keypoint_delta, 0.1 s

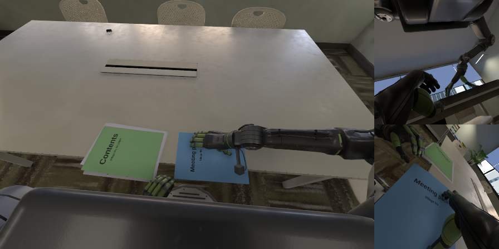R 101 581 237, 2 99 14, -97 -1 25, 96, tips 16 -37 105, 21 131 106, 4 131 108, -13 131 104, -30 124 84. L -63 574 91, 63 17 76, -2 98 -20, 32, tips 15 -23 124, 21 -71 125, 4 -70 125, -12 -70 122, -28 -73 109. Base. Head 5 58. Camera 1325, 0 84 54, 100 0 0

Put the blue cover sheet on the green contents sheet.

R501504500498502500498499500t501504503i501498501m500499500l500501499 L509500509501495500501504499t500497500i500501500m500501500r500502500l500502500 B500500500 E500500
